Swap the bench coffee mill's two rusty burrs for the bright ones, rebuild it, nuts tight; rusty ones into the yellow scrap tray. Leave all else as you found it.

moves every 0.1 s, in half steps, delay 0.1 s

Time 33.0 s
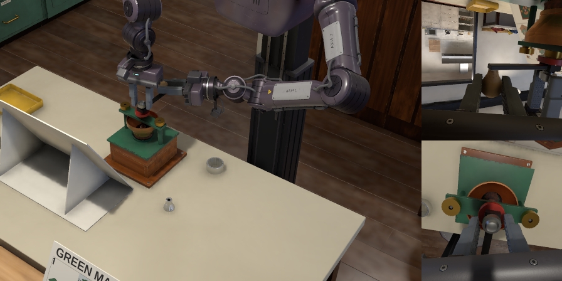C539 R462754596500600500410500543032e436656659 L473751616403512522478500402024e587709554

R502498502500612500500e500502498
R502498502500612500500e500502498
R502500502500610500500e503500496
R502498502500610502500e503500494
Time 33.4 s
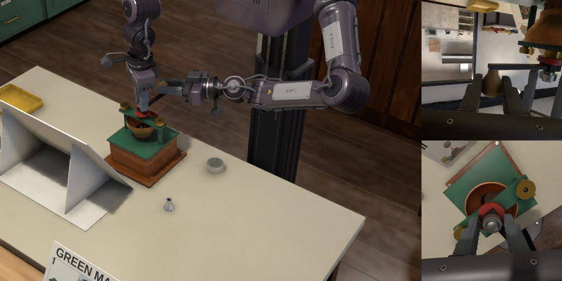C539 R462754596500600500472500596032e435658660 L473751616403512522478500402024e587709554

R501498504500612502500e503498496
R501498504500612500500
R502500502500610500500e500500498
R500500502500612500500
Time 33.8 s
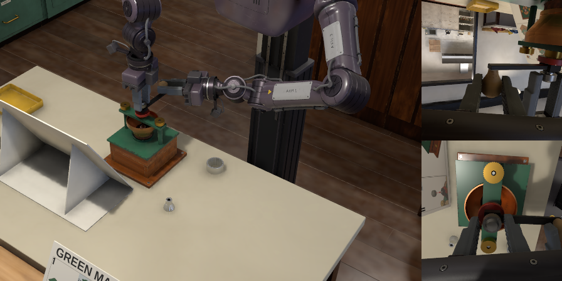C539 R462754596500600500554500584032e435658660 L473751616403512522478500402024e587709554

R502498502500612500500e503498496
R501498504500612500500e503500496
R502496502500610500500e500498500
R501500504500602500481e500500498
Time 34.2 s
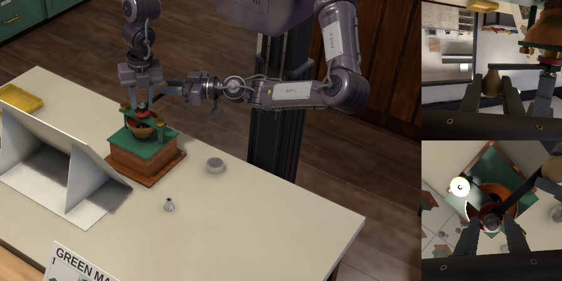C539 R462754596500600500599500516032e435658660 L473751616403512522478500402024e587709554

R502498502500564500500
R502498502500522500500
hold
hold
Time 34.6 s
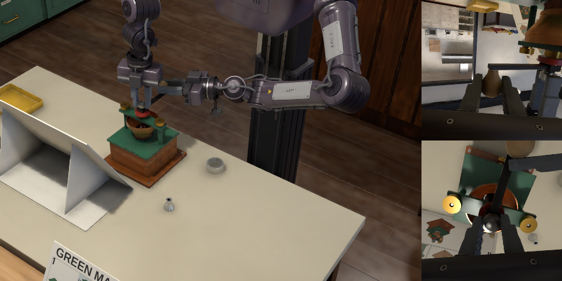C539 R462754596500600500597500477023e435658660 L473751616403512522478500402024e587709554

hold
R502500502500492500500
R502500502500454500500
R502500502498412500500e509478495
R502500502498392500500
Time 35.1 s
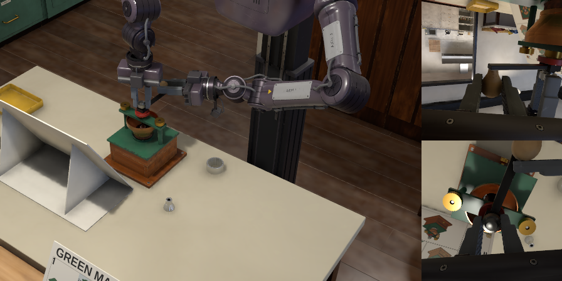C539 R462754596500600501600500492023e435657660 L473751616403512522478500402024e587709554

R502498502500388500500
R502498502500388500500e516474490
R500498502500388500500
R500498502500388500500
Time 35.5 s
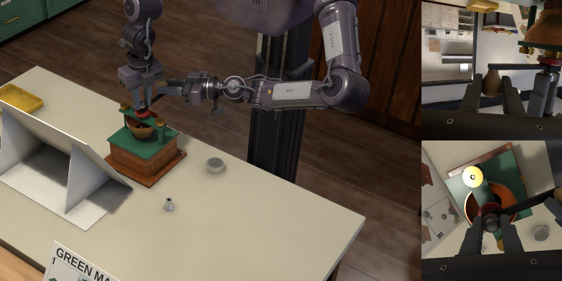C539 R462754596500600500573500568023e438651659 L473751616403512522478500402024e587709554

R500500502500388500500e518472489
R500498502500388500500
R500498502500388502500e509490493
R500498502500390502500e500502498
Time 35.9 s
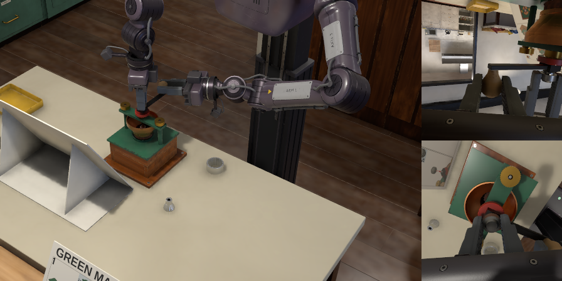C539 R462754596500600501497499600023e442645657 L473751616403512522478500402024e587709554

R500498502498390500500e500502498
R500500502498388500500e502498498
R502500502500388500500e503498496
R502500502500388500500e501504496
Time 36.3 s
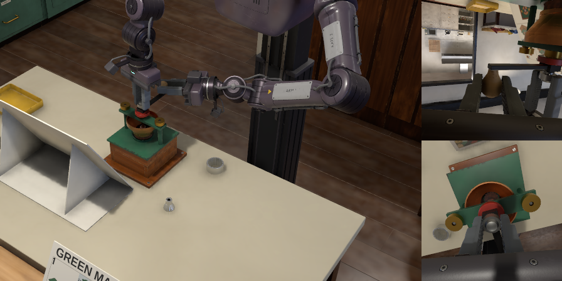C539 R462754596500600500423500564022e442644657 L473751616403512522478500402024e587709554

R502500502500388500500e500502498
R502500502500388500500e498506498
R502500502500388498500e500504498
R502500502500390498500e500504498
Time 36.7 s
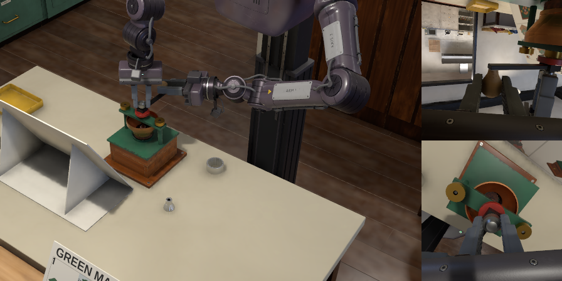C539 R462754596499600500401499484022e442644657 L473751616403512522478500402024e587709554

R502498502500388500500e498506498
R502498502500388500500
R502498502500388498500e501504496
R502498502500388500500
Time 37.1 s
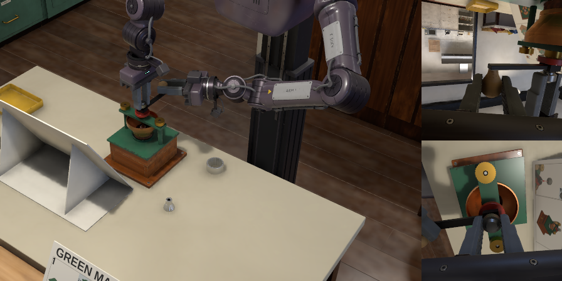C539 R462754596500600499446499416022e442644657 L473751616403512522478500402024e587709554

R502500502500388500500
R502500502502388500500
R502498502502396500510
R502498502500436500500
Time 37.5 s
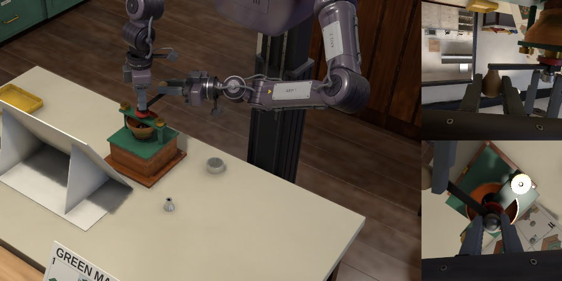C539 R462754596500600500528500404022e445641656 L473751616403512522478500402024e587709554

R502500502500478500500
R502500502500496500500
R499498504
hold
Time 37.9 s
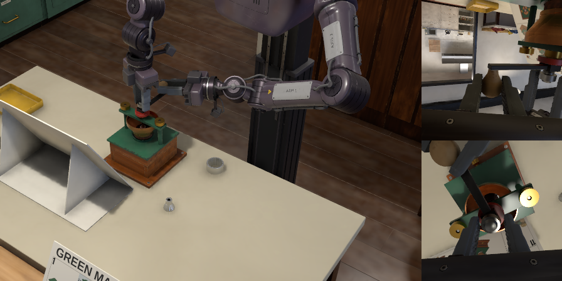C539 R462754596500600500554500416032e446639655 L473751616403512522478500402024e587709554

hold
hold
R502498502500548500500
R502498502500594500500
R501500504500610500500
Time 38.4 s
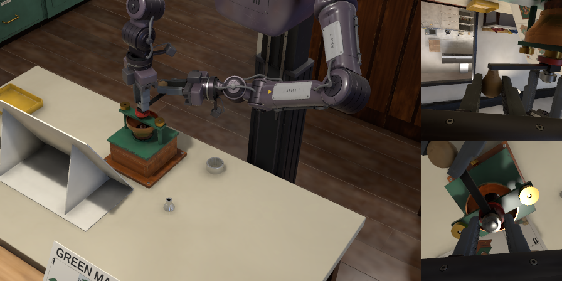C539 R462754596500600500542500409032e445640656 L473751616403512522478500402024e587709554

R499500504500612500500
R502498502500612500500
R502498502500610502500
R502500502500610502500
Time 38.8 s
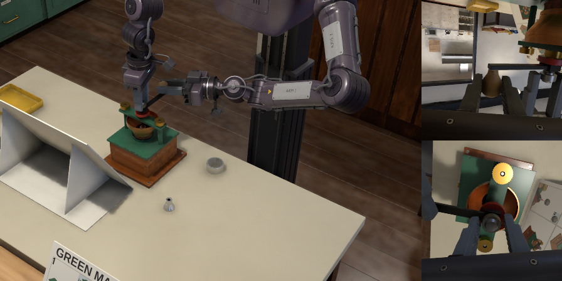C539 R462754596500600500460500408032e440647658 L473751616403512522478500402024e587709554

R502500502498610500500
R502498502498612500500e490526502
R501498504500612500500
R502498502500610500500
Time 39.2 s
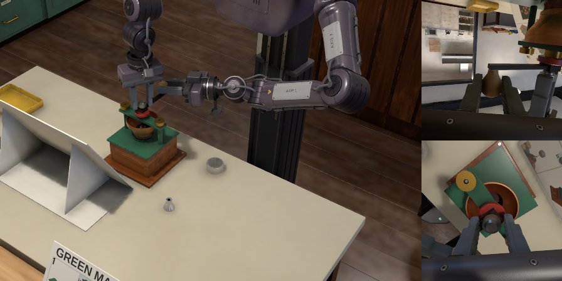C539 R462754596500600500405500469032e437653659 L473751616403512522478500402024e587709554

R502498502500610500500
R500498502500612500500e496520497
R502500502500612500500e503502494
R502500502500610500500
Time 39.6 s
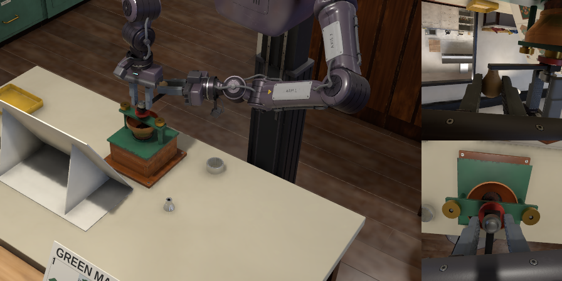C539 R462754596500600500414500551032e435658660 L473751616403512522478500402024e587709554

R502498502500610500500e503500494
R501498504500612500500e503498496
R502498502500612502500e503496496
R501500504500610500500e503502494
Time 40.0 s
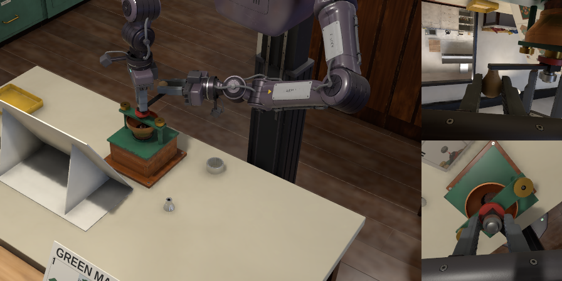C539 R462754596500600500481500598032e435658660 L473751616403512522478500402024e587709554

R502498502500610500500e503500494
R502498502500612500500e503502494
R502498502500612500500e501508496
R502498502500612500500e500502498
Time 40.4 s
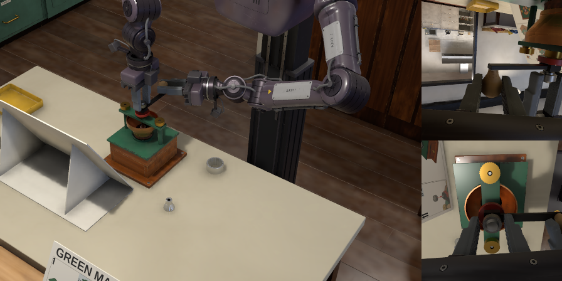C539 R462754596500600500561500580032e435657660 L473751616403512522478500402024e587709554

R501498504500610500500e500504498
R502498502500610500500e503498496
R502500502500604500481
R502498502500564500500e501506496
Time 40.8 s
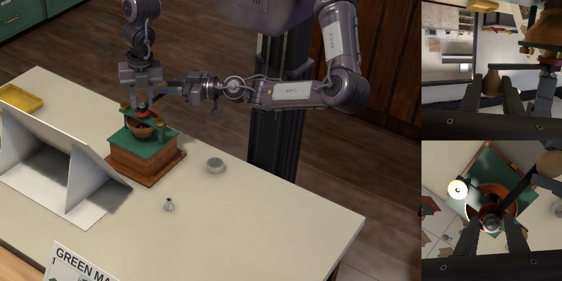C539 R462754596500600500600500507032e435658660 L473751616403512522478500402024e587709554

R501500504500522500500
hold
R502498502500492500500
R502498502500452500500
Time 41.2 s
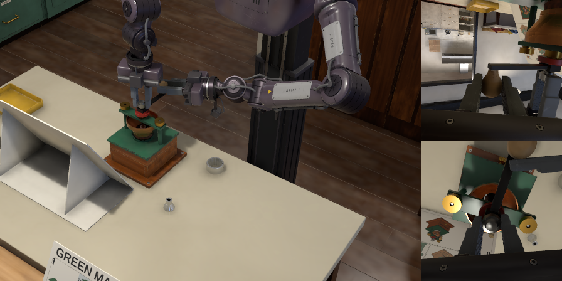C539 R462754596500600500598500479023e435658660 L473751616403512522478500402024e587709554

R502498502498408500500
R502498502498388500500e511474494
R502498502500386500500
R502498502500386500500
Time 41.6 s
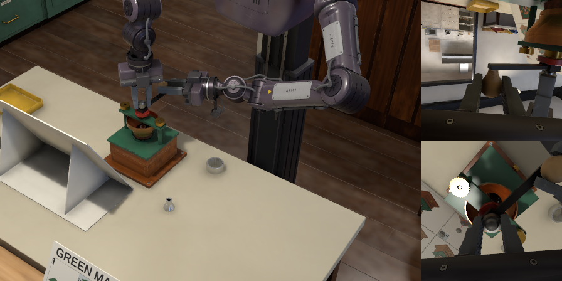C539 R462754596500600500594500535023e436655659 L473751616403512522478500402024e587709554

R502498502500384500500e516474490
R500498502500384500500
R500498502500386500500e520472489
R500498502500386500500
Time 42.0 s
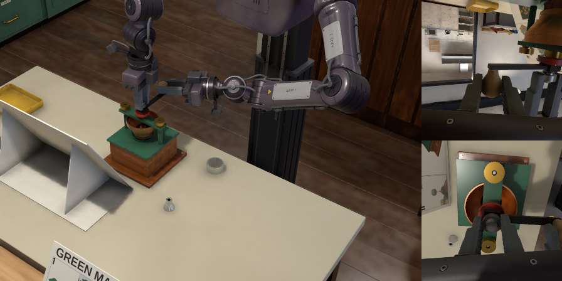C539 R462754596500600500533500594023e439649658 L473751616403512522478500402024e587709554

R500498502500386500500e511488492
R500498502500386500500
R500498502500384500500e500500498
R500498502498384502500e496506499
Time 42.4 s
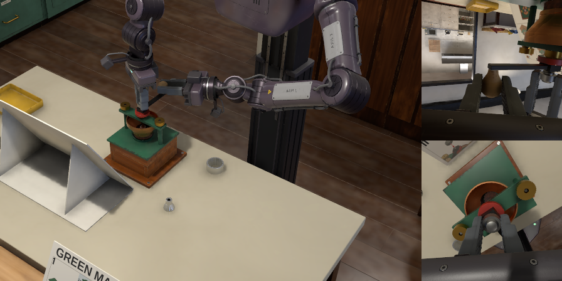C539 R462754596500600501449500586023e442644657 L473751616403512522478500402024e587709554

R500498502498386500500e500502498
R500498502500386500500e500504498
R502498500500386500500
R502498500500386500500e498504498
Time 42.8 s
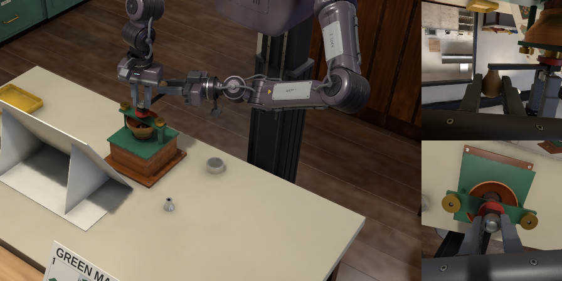C539 R462754597499600500401499516023e442645657 L473751616403512522478500402024e587709554

R502498502500384500500
R500500502500384498500e498504500
R502498502500386498500e496508499
R502498502500386500500e500502498
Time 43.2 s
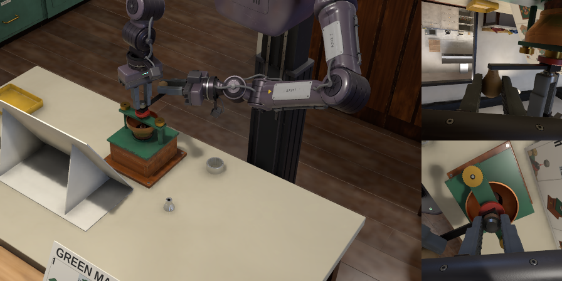C539 R462754596500600500424500435023e442644657 L473751616403512522478500402024e587709554

R502500502500384500500e500502498
R502498502500384500500
R502498502500394500500
R502494502500434500500
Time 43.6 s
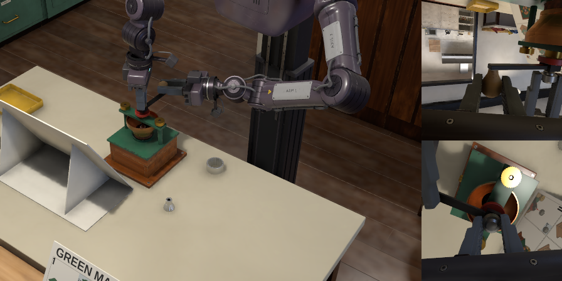C539 R462754596500600500501500400023e443643657 L473751616403512522478500402024e587709554

R501488504500476500500
R501490504
hold
hold
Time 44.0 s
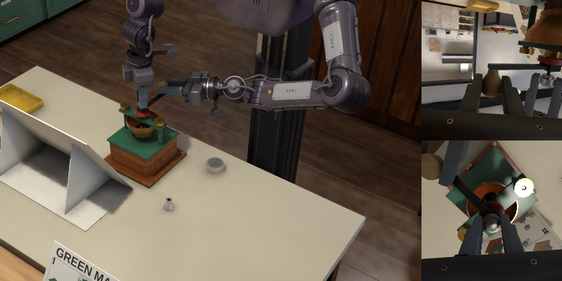C539 R462753596500600500531500405023e444641657 L473751616403512522478500402024e587709554

R500494502
R499488504500504500500
R489474521500522500500
R475468543500544500500
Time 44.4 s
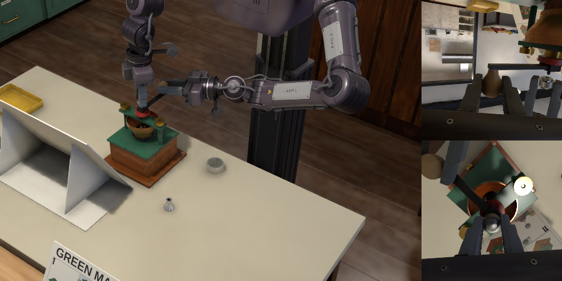C539 R461751597500600500527500404023e444640658 L473751616403512522478500403024e587709554

R458492566498572500500e451522569
R445528585500594500500e433560583
R442554590500598500500e437582584
R445566585500594500500e454574574
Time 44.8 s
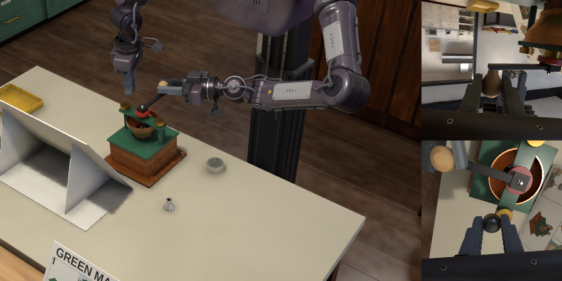C539 R451752612500600500469500405023e434645673 L473751616403512522478500402024e587709554

R450574577500588500500e468570568
R455580572500582500500e474578567
R458586566500576500500e483586558
R461592561502570500500e491574545
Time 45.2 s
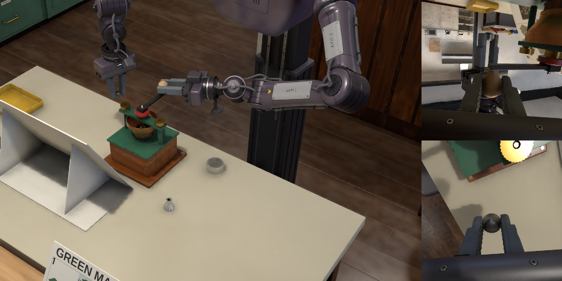C539 R440770628501600500418500443023e426662689 L473751617403512522478500402024e587709554

R468600552500558502500e496560526
R474602539500544502500e500564516 Le498496502
R486592524500526502500
R496574512500510502500
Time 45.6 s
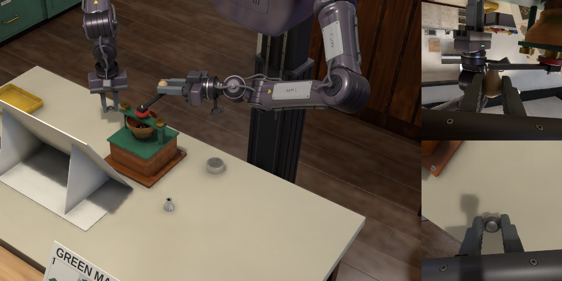C539 R433792638500600501402501481023e424677697 L473751617403512522478500402024e587709554

R500548502498502502500
R502526500498500500519
R504510501
hold
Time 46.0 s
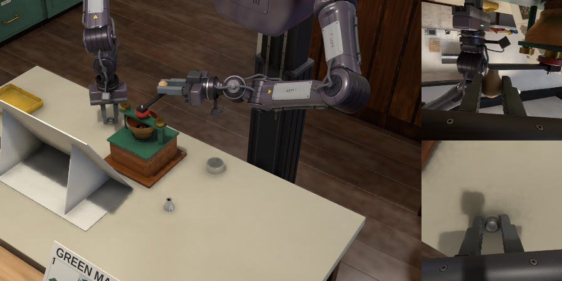C539 R432802639500600500401500483023e425683695 L473751617403512522478500402024e587709554

hold
hold
hold
hold
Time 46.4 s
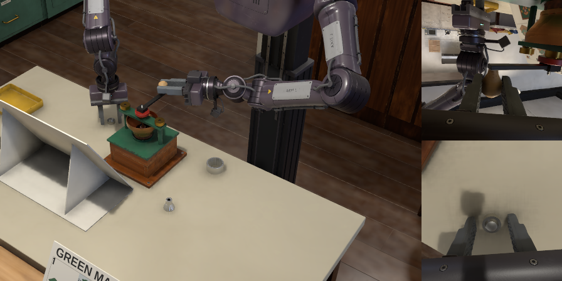C539 R433802639500600500402500483042e425684695 L473751617403512522478500402024e587709554

hold
hold
R502498500
R502498498
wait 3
R504466501
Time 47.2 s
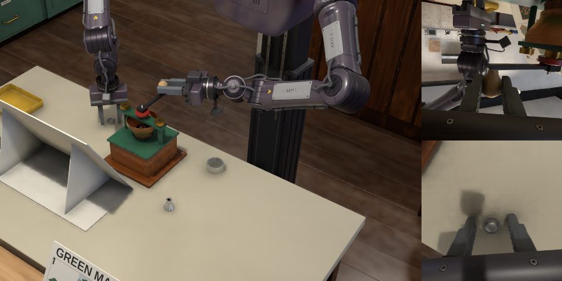C539 R433802638500600500402500483042e425684695 L473751617403512522478500402024e587709554

R504430499500502500500
R512406486500510500500
R523396471500516500500
R533396454502524500500
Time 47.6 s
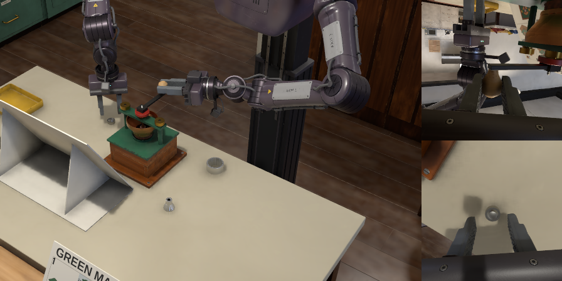C539 R434789637500600500401500486042e425678698 L473751617403512522478500402024e587709554

R541402443502530500500
R548412434500534500500e503468438
R553420429500538500500e507456424
R556426423500542500500e518438408
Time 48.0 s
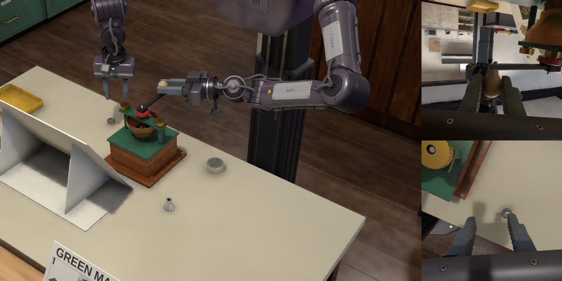C539 R442768625500600500400500507042e425671691 L473751617403512522478500402024e587709554

R559432420500544500500e529432401
R561442416500546500500e537444402
R561454418500546500500e542454409
R549480432500538500500e538476425
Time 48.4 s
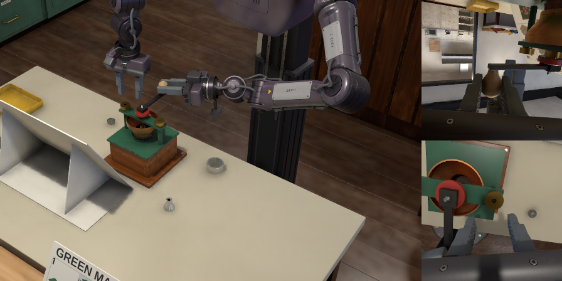C539 R454754607500600500408500539042e430658672 L473751617403512522478500402024e587709554

R533502454500526500500
R517508480500512498500
R507502497
R502498502498500500500
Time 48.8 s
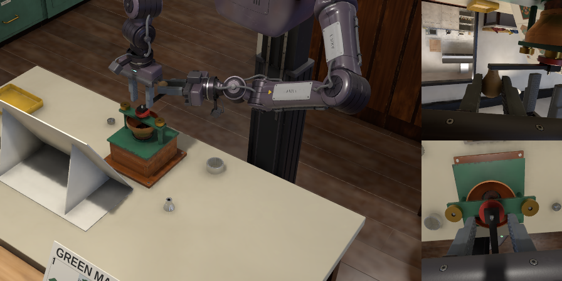C539 R462752596500600501418499557042e436655660 L473751616403512522478500403024e587709554

hold
R500502502
R499514504
R501528506
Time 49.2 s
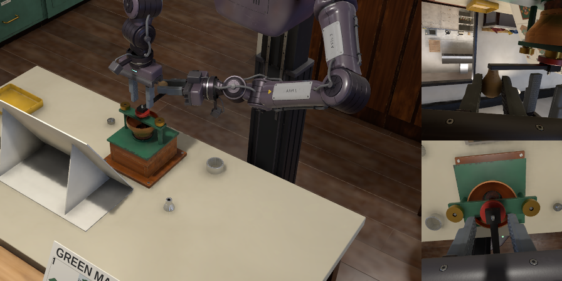C539 R462752596500600500418500557042e436656660 L473751617403512522478500402024e587709554

R501526506
R501516504
R502508502
hold
